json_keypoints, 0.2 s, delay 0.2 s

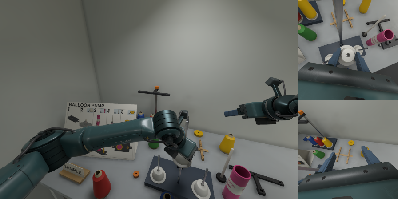R 485 -401 316, 79 0 -61, -1 -100 0, 80. L 415 -162 206, 31 -43 -84, -81 -59 0, 45. Base. Head -5 24. Camera 121 -9 558, 91 -8 -41, -9 -100 0
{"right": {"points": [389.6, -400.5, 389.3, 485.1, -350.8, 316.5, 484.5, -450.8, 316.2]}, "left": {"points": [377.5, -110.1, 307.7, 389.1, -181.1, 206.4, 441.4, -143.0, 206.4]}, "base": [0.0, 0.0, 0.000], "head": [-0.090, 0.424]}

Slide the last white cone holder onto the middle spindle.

{"right": {"points": [389.5, -400.3, 389.4, 485.1, -350.6, 316.7, 484.5, -450.6, 316.3]}, "left": {"points": [377.9, -110.8, 290.2, 393.6, -179.1, 189.0, 437.9, -146.9, 189.0]}, "base": [0.1, 0.0, 0.000]}
